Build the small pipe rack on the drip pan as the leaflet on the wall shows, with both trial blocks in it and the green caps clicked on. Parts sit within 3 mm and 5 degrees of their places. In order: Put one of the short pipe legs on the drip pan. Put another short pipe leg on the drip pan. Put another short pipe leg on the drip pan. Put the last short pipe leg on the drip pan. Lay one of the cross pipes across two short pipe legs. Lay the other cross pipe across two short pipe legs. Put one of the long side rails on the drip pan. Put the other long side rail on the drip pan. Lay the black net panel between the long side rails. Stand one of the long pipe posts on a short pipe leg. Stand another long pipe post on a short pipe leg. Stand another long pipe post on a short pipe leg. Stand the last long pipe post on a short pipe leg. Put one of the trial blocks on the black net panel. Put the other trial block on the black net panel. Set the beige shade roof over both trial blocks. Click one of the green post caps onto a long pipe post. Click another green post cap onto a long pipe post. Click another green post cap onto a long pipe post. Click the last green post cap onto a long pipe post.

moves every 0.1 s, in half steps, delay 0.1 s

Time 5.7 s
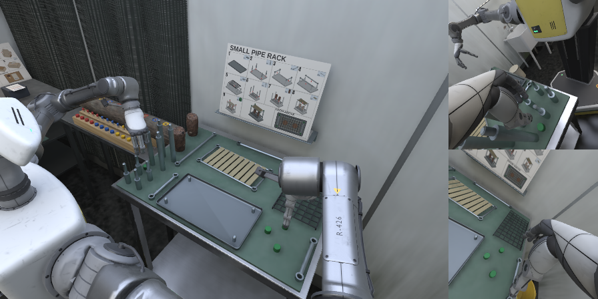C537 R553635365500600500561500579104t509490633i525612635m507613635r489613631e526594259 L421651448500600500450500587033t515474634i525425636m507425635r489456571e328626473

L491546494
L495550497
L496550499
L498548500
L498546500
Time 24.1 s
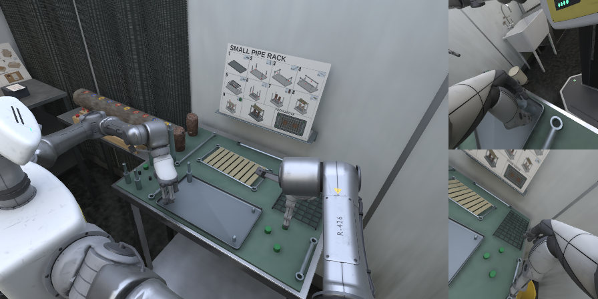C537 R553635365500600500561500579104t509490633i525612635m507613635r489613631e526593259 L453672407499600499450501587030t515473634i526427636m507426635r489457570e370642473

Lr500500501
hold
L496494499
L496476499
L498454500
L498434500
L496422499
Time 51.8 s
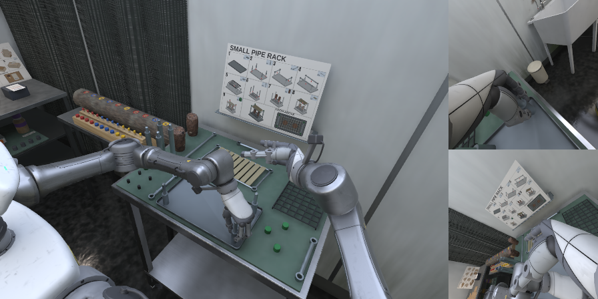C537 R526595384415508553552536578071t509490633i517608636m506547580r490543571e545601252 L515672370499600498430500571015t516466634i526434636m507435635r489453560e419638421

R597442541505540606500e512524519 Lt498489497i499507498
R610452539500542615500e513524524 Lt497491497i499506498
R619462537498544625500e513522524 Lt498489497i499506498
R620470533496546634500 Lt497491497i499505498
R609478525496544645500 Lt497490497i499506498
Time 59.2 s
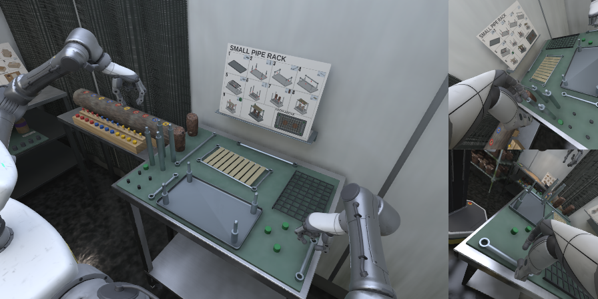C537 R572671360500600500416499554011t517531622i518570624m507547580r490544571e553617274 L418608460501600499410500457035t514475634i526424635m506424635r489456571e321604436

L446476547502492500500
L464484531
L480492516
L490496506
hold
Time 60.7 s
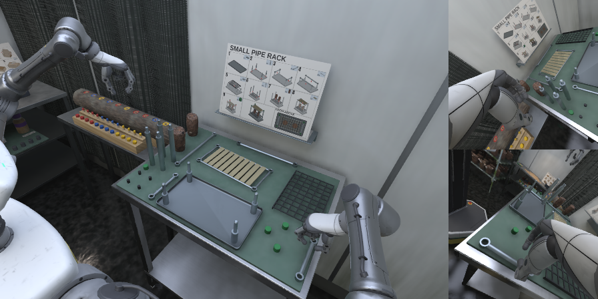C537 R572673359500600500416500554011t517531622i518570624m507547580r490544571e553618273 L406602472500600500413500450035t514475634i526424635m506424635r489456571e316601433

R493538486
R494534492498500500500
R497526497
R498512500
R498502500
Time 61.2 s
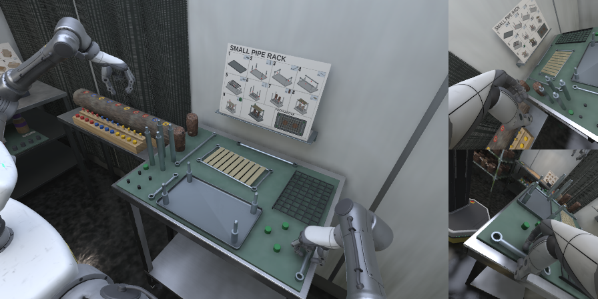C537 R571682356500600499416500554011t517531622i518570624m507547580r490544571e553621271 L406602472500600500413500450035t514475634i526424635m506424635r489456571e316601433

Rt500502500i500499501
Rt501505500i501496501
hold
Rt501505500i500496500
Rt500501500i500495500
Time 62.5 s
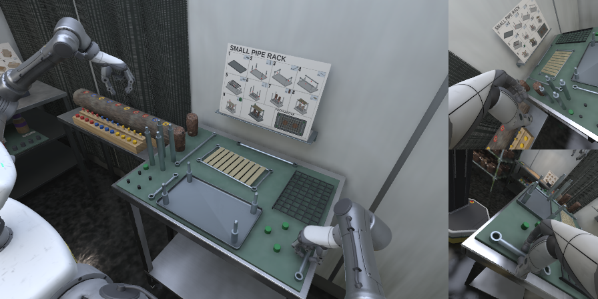C537 R571683356500600500416500554004t517535622i519563624m507547580r490544571e553621271 L406602472500600500413500450035t514475634i526424635m506424635r489456571e316601433

Rt501508498i501492496m500500497r500500497
Rt501513496i502488494
Rt501512496i502488494m500500496r500500497
Rt500511496m500500497r500500497
Rt500511496m500500497r500500497
Rt500511497m500500497r500500497
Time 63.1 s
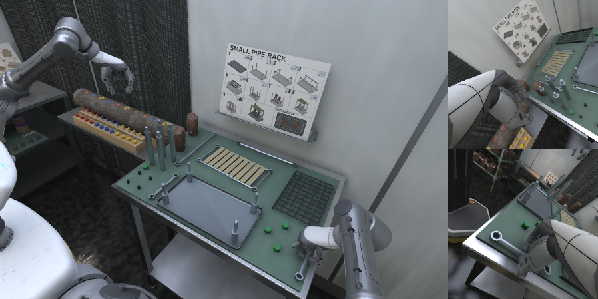C537 R571683356500600499416500554000t518538622i519562623m507547576r490544568e553621271 L406602472500600500413500450035t514475634i526424635m506424635r489456571e316601433

Rt500511497m500500497r500500497
Rt500511497m500500497r500501497
R499496496t500511496i502488495m500500497r500501497
R498476498t500511496m500500497
R498454500t500511496m500501497r499501498
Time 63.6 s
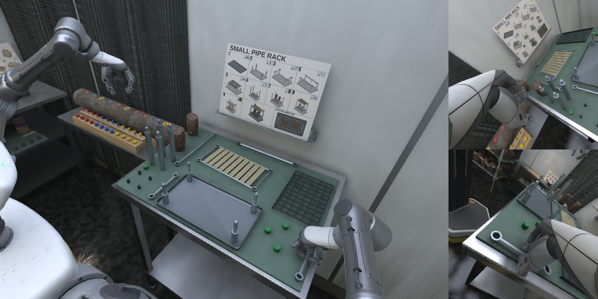C537 R571683356500600499416500554000t518538622i519562623m507547571r490545563e553621271 L406602472500600500413500450035t514475634i526424635m506424635r489456571e316601433

R491442504t500511496
R479442510t500511496r499501499
R455446525t500511496m500501499r500501499
R434450538t500511496e502480517
R419454547500498500500t500511496
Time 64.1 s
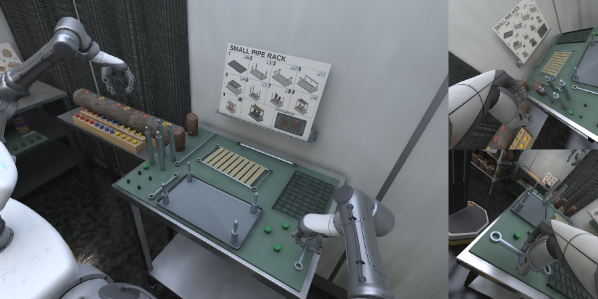C537 R566670359500600499416500554001t518538622i519562624m507548568r489546560e553616270 L406602472500600500413500450035t514475634i526424635m506424635r489456571e316601433

R415454550t500511496
R412456552502498500500t500511496
R412458552t500511496
R412458552502498502500t500511496
R415458550t500511496
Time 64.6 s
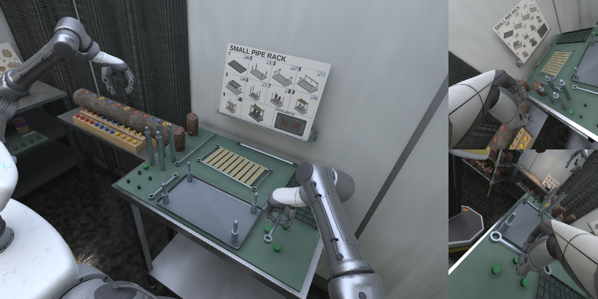C537 R544658373501600499415501553001t518538622i519562624m507549568r489546560e554613277 L406602472500600500413500450035t514475634i526424635m506424635r489456571e316602433

R422462546t500511496e503494552
R432470538t500511496
R455486525502498500500t500511496
R476500513t500511496
R491504504t500511496
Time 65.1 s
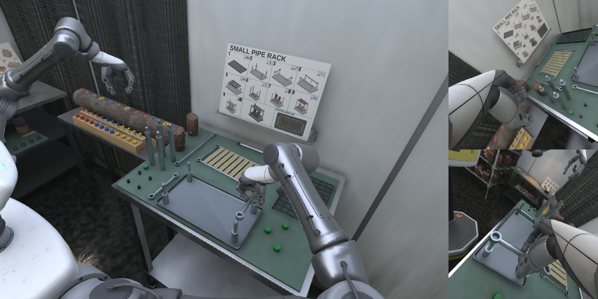C537 R525650384500600500414501552001t518538622i519562624m507549568r489546560e554613289 L406602472500600500413500450035t514475634i526424635m506424635r489456571e316602433

Rt500511496
Rt500511496
Rt500511496
R498500498t500511496
R498512498500502500500t500511496
R498524498500504500500t500511496
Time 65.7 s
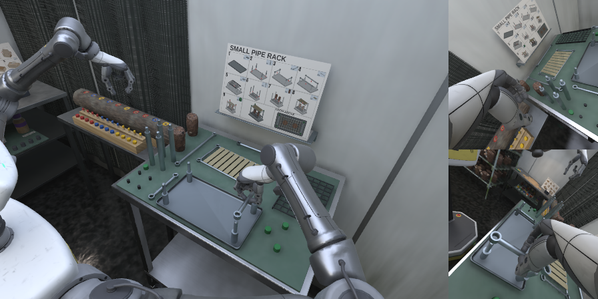C537 R524651385500600500414500551001t518538622i519562624m507549568r489546560e554613289 L406602472500600500413500450035t514475634i526424635m506424635r489456571e316602433

R498528498t500511496
R498528498t500511496
R498536498t500511496
R500544498t500511496
R500546498t500511496
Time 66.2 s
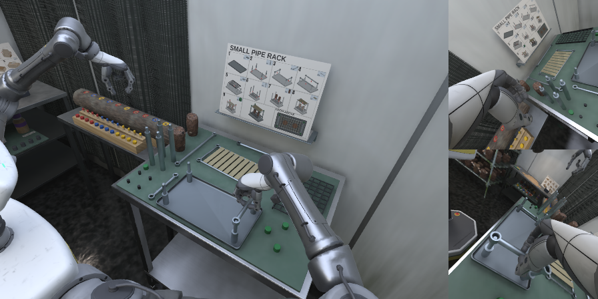C537 R524659385500600500415500553001t518538622i519562624m507549568r489546560e554617288 L406602472500600500413500450035t514475634i526424635m506424635r489456571e316602433

R498542498t500511496
R498532498t500511496
R498518498t500511496
R498508500t500511496
Rt500511496
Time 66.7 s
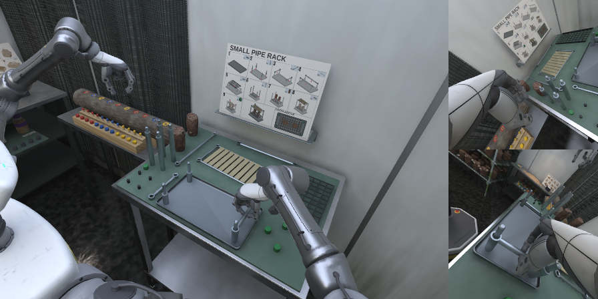C537 R524669385500600500415500553001t518538622i519562624m507549568r489546560e554621288 L406602472500600500413500450035t514475634i526424635m506424635r489456571e316602433

R498502498t500511496
Rt500511496
Rt500511496
Rt500511496
Rt500509497i502491496
Rt500503499i501497499
R498500498t500499500i500501500
hold
Rt500499500
Ri500501500
Rt500497500i500503500
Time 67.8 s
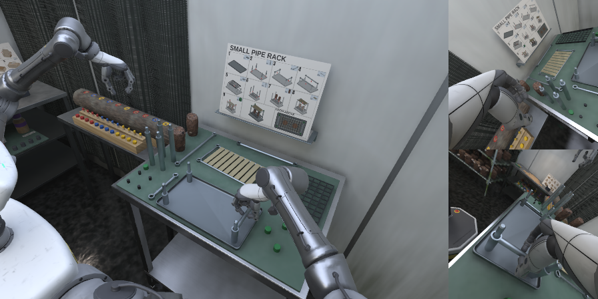C537 R524670385500600500415500553004t517536622i519563624m507549568r489546560e554622288 L406602472500600500413500450035t514475634i526424635m506424635r489456571e316602433

Rt499496500i499505500
Ri499504500
Rt500498500i499503500m500499505r500498504
Rt500501500m500499506r500497507
Rt500501500i500501500m500500506r500498508
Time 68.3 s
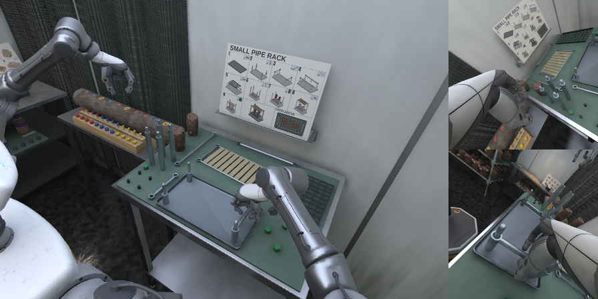C537 R524670385500600500415500553010t517532622i518568624m507548570r489545562e554622288 L406602472500600500413500450035t514475634i526424635m506424635r489456571e316602433

Rm500500507r500499506
R498496498m500500506r500500504
R498492498m500499504r500500503
R500476498m500500502
R498462500m500500502
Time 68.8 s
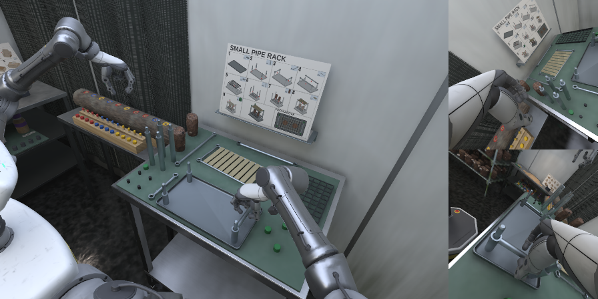C537 R524669385500600500415500553010t517532622i518569624m507547579r489544570e554621288 L406602472500600500413500450035t514475634i526424635m506424635r489456571e316602433

R484462507e501482521
R467472517498500498500t500499501i500501500
R445482533497500497500
R424490544497500495500t500499500
R412494552497500493500
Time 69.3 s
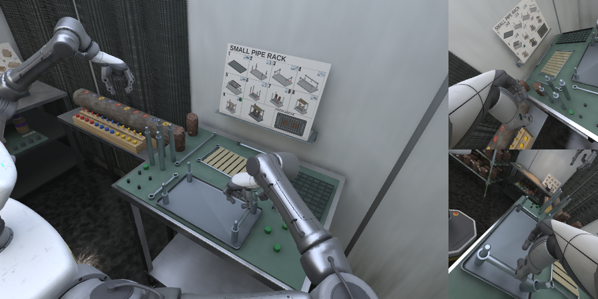C537 R516661391502600498415502553011t517532623i518570624m507547580r489544571e554618294 L406602472500600500413500450035t514475634i526424635m506424635r489456571e316601433

R408494553497498493500
R410494553497498493500e481500594
R408494553497500495500
R408494553497500495500
R410494553497500493500
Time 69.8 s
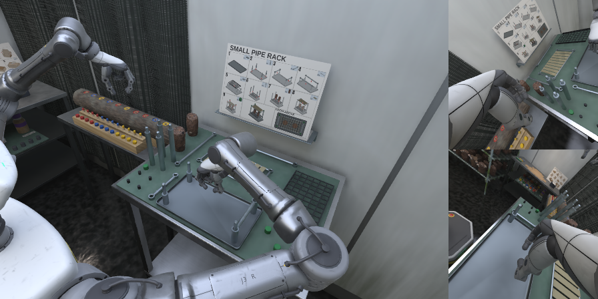C537 R494660404507600494415509552011t517531622i518570624m507547580r489544571e550619318 L406602472500600500413500450035t514475634i526424635m506424635r489456571e316601433

R410494553499500494500
R410494551499498494500
R410494551499498494500
R410496551497500495500e436488590
R413496550497500495500e434486581
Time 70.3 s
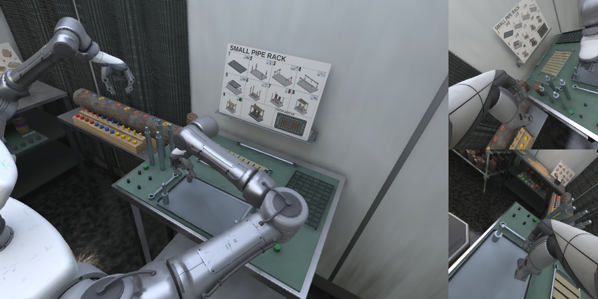C537 R467659421514599491415517551011t517531622i518570624m507547580r489544571e537618344 L406602472500600500413500450035t514475634i526424635m506424635r489456571e316601433

R419498547499500496500e434492573
R436510537e447502553
R457522525
R479538512
R493548503502500500500
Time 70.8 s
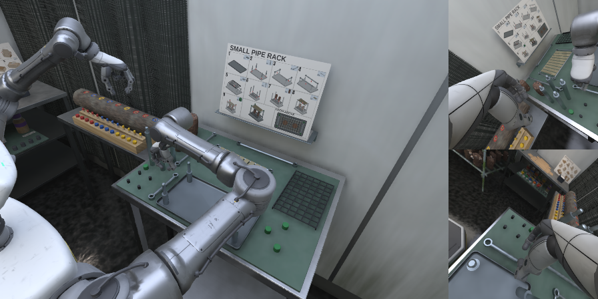C537 R450662431517598489416520550011t517531622i518570624m507547580r489544571e522616361 L405602472500600500413500450035t514475634i526424635m506424635r489456571e316602433

R500542498
R499528496
R498512498
hold
hold
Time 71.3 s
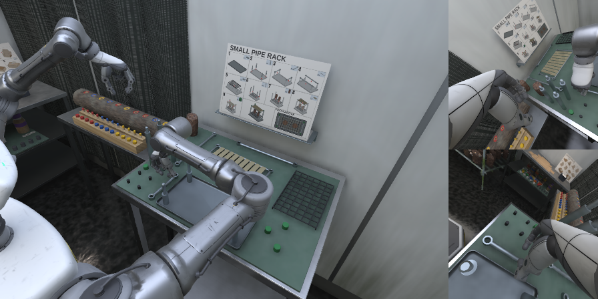C537 R449671432517598489416520551011t517531622i518570624m507547580r489544571e521622361 L405602472500600500413500450035t514475634i526424635m506424635r489456571e316601433

hold
hold
hold
R503498495
R505498495
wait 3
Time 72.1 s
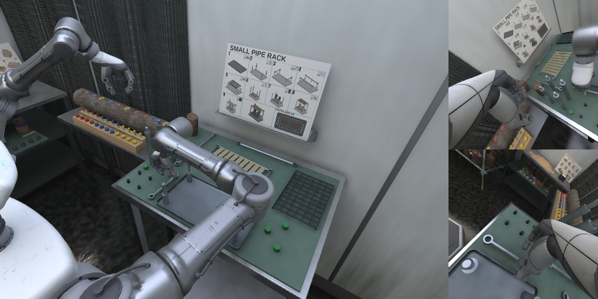C537 R450671432517598489416520551011t517531622i518570624m507547580r489544571e522622361 L406602472500600500413500450035t514475634i526424635m506424635r489456571e316601433

R494516488
R492534482502498500500
R492542482
R495538487
R496534491
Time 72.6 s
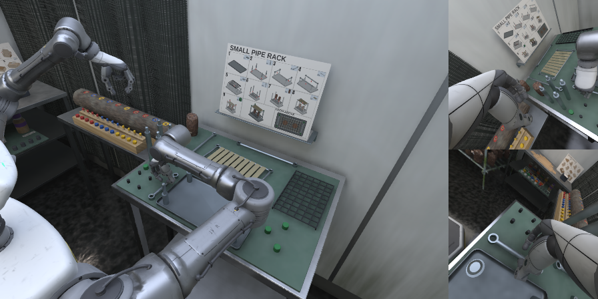C537 R448678429517598490416520550011t517531622i518570624m507547580r489544571e523626360 L406602472500600500413500450035t514475634i526424635m506424635r489456571e316601433

R499526494
R501514496
R501504496
Rt500503501i500497501
Rt500504501i500496501
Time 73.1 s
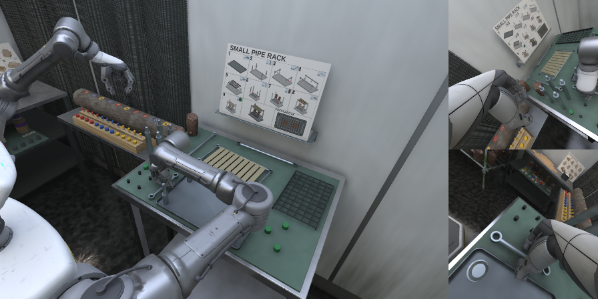C537 R448682429517598490416520550011t517532622i518569623m507547580r489544571e522629359 L405602472500600500413500450035t514475634i526424635m506424635r489456571e316601433

hold
Rt501505500i501495500
Rt501506499i501495500
Rt501506500
Rt500501499i499500500
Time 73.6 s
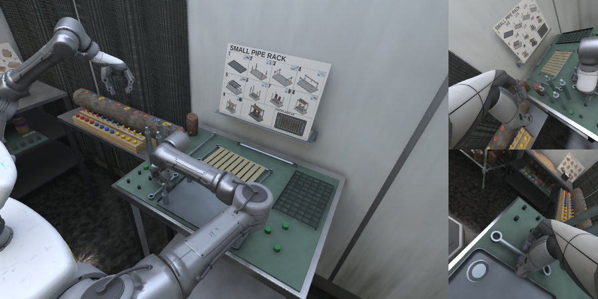C537 R448682428517598490416519550002t518538622i519564623m507547580r489544571e523630359 L406602472500600500413500450035t514475634i526424635m506424635r489456571e316601433

Rt500505498i500496498m500500498r500500499
Rt501509496i502491496m500500496r500500497
Rt501512496i502488495
Rt501512496i502489495m500500497r500500497
Rt501512496m500500497r500500497
Rt501512496m500500497r500500497
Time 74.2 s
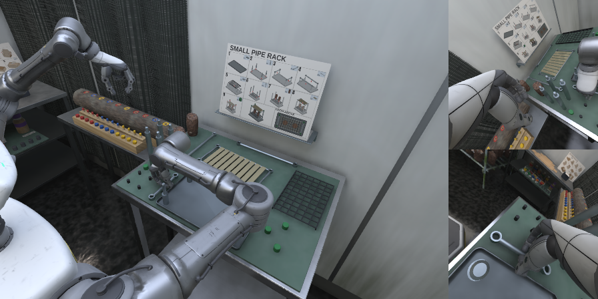C537 R448682428517598490416520550000t518539622i519563622m507548576r489544568e523630359 L406602472500600500413500450035t514475634i526424635m506424635r489456571e316601433

Rt501512496m500500497r500501497
Rt501512496m500500497r500501497
R500488498t501512495m500500497r500501497
R500464498t501512495m500500497r500501497
R505434495t501512495m500500497
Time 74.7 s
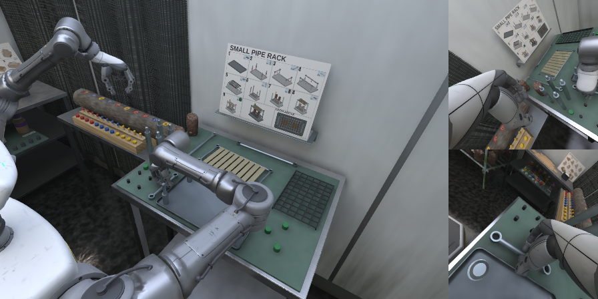C537 R448681428517598490416520550000t518540622i519563623m507548571r489545563e523629359 L406602472500600500413500450035t514475634i526424635m506424635r489456571e316601433

R514410491t501512496m500501497r500501498
R525396487t501512496r500501499
R537396484t501512496r500501499e516432485
R545410482t501511495e519444480
R552430479498502500500t501511495i502489495e525462471
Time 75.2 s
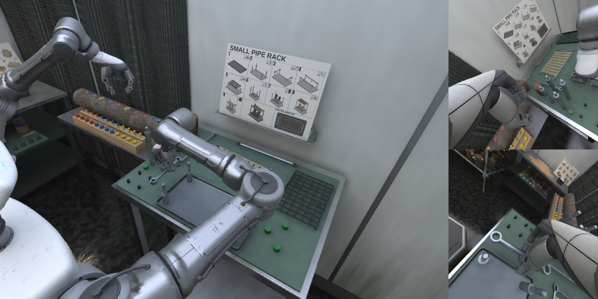C537 R453659426517598491416519550000t518540622i519563623m507549568r489546560e526615357 L405602472500600500413500450035t514475634i526424635m506424635r489456571e316602433

R548460480t501511495
R532488485t501511496
R516500491t501511496
R507502495t501511496
Rt501512495
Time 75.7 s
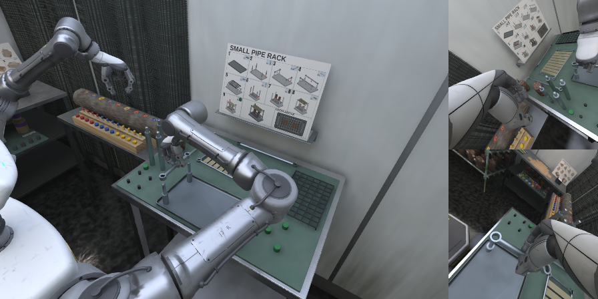C537 R463650423517598490416520550000t518540622i519563623m507549568r489547560e531610351 L406602472500600500413500450035t514475634i526424635m506424635r489456571e316601433

Rt501512495
Rt501512495
R501506496500502500500t501511496
R503520497500506500500t501511496
R503528497t501511496
R503528497500502500500t501512495
